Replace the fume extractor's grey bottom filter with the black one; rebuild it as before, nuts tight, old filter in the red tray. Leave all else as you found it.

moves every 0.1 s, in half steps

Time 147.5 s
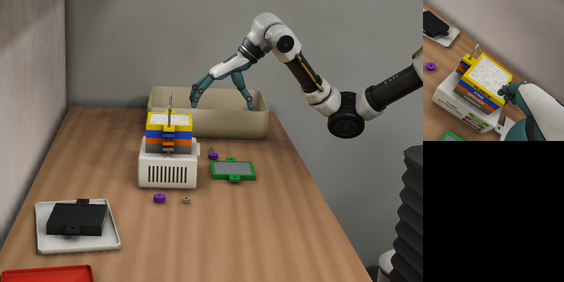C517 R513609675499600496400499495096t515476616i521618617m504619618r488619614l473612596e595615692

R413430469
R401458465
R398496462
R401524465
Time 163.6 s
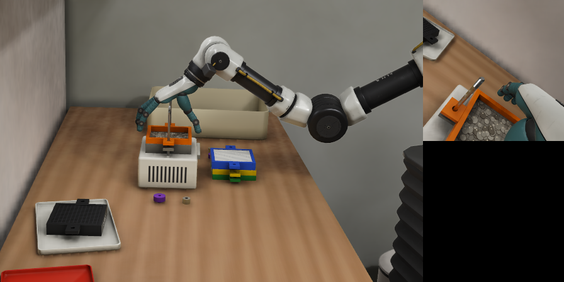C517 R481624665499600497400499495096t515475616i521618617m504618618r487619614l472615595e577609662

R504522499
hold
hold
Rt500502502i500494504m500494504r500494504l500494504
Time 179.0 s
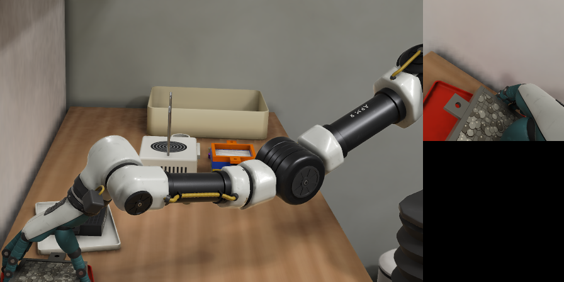C517 R441639503499600497400499499096t515485622i521607623m504607624r487606622l472602604e541599537

hold
R503508503
R504522505503502501500
R504530505
R504526500502500499500
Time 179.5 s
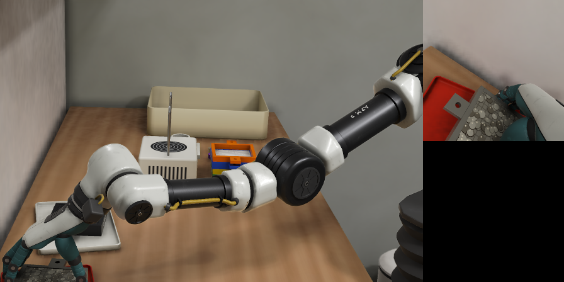C517 R441643504499600498400499500096t515485622i521607623m504607624r487606622l472602604e541600537

R504524500
R504520500
R504510500
hold
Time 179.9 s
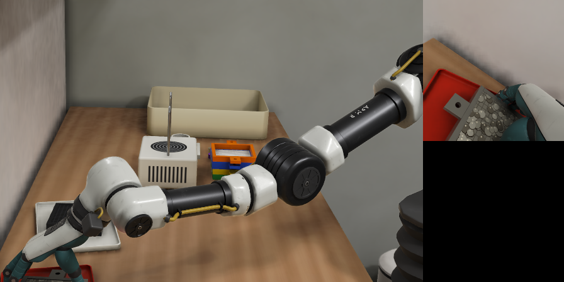C517 R441648504500600498400500500096t515485622i521607623m504607624r487606622l472602604e541600536

R504496500
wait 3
Rt500525505i500487503m500492501r500495501
Rt500508502i500496501m500497500r500498501l500501500
Rt500499499i500501499m500501499r500501500
R504490500t500497498i500503498m500504498r500503498l500502499
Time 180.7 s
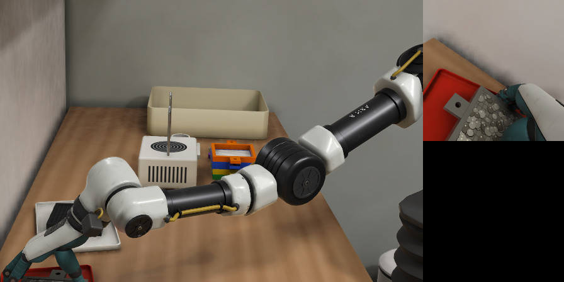C517 R441648504500600498400500500096t516484622i521609622m504607624r487607622l472602604e541600536

R505472502t499494497i500505497m500505497r500505497l500504498
R503452507t500497498i500503498m500503498r500505497l500506496
R502448533t500495497i500508496m500508496r500510494l501509494
R501456564t500496497i500505498
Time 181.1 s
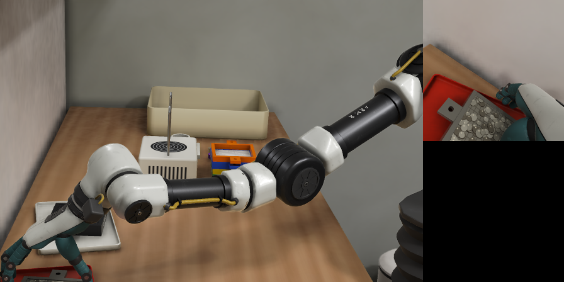C517 R441642506499600498400499500096t515479619i521613619m504613621r487613618l472607601e541601538

R502474594500498500500t499497497i500504498m500506497
R498486608i500501499l499504497
R499496614500498500500t500500499l499504497
R500496611498498501500l499504497
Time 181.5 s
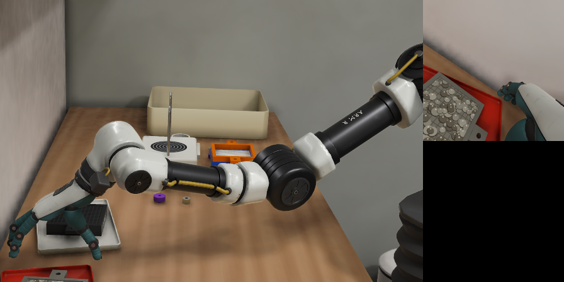C517 R441639526499600498400499499096t515476616i521617617m504618618r487619614l472613596e540609554

R501496613
R500494611500498500500
R500494611500496500500
R500496611
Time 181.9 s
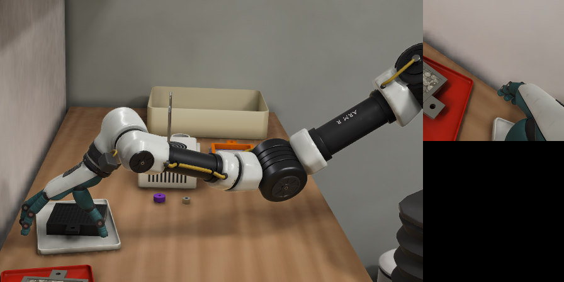C517 R440639548499600497400499497096t515476616i521618617m504619618r487619614l472615594e540612574

R499496614
R499496614498498501500
R499494614
R500496607
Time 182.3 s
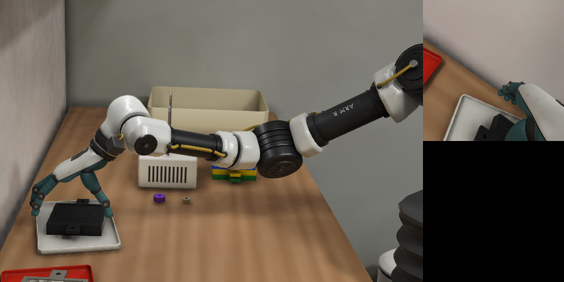C517 R440639571499600497400499495096t515476616i521618617m504619618r487619614l472615594e541608596

R500494590500498500500
R500496568
R502494538
R503496514
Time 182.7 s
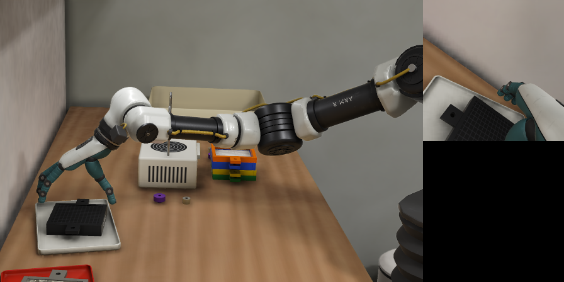C517 R439639585499600497400499494096t515476616i521618617m504619618r487619614l472615594e542602608

hold
hold
hold
hold
R504498500
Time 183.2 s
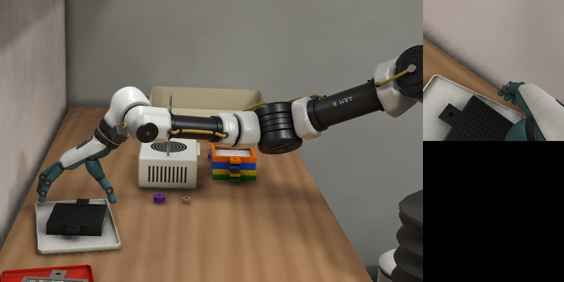C517 R439639585499600497400499494096t515476616i521618617m504619618r487619614l472615594e542601608

hold
hold
hold
R503516501500502500500
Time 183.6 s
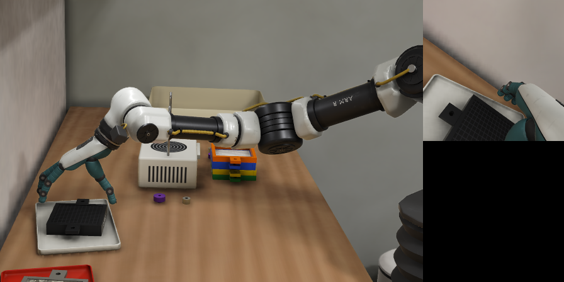C517 R439639585499600497400499494096t515476616i521618617m504619618r487619614l472615594e542602608

R501536502
R503548501499502498500
R503540501
R504524500
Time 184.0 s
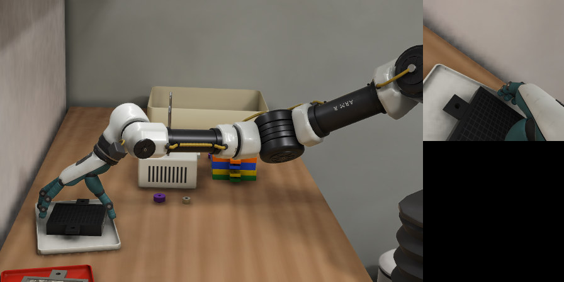C517 R439649586500600496400500495096t515476616i521618617m504619618r487619614l472615594e543605605

hold
hold
Rt500502502i500495504m500494504r500494504l500494504
Rt500511507i500489507m500488507r500488507l500489508
Ri500488507m500488507r500488507l500489508
